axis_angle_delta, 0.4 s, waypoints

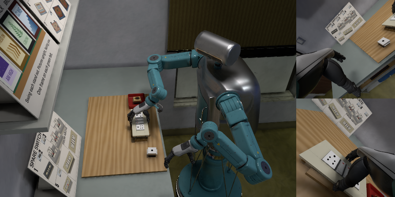R 497 -18 884, 2 -3 -100, 100 -3 3, 86, tips 14 -4 124, 21 96 125, 3 98 125. L 353 417 1011, 0 0 -100, -100 0 0, 96, tips 15 12 123, 21 -106 124, 4 -106 125. Base. Camera 594 1279 2048, -9 -79 -61, -99 11 1

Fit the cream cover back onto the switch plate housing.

right position: 0.0 0.0 -0.2; rotation: -0.79 0.59 0.16 0.1; gripper: 9.2; thumb: 0.0 -0.3 0.0; index: 0.0 0.4 0.0; middle: 0.0 0.4 0.0
left position: 0.1 0.0 0.0
base: 0.0 0.0 0.0
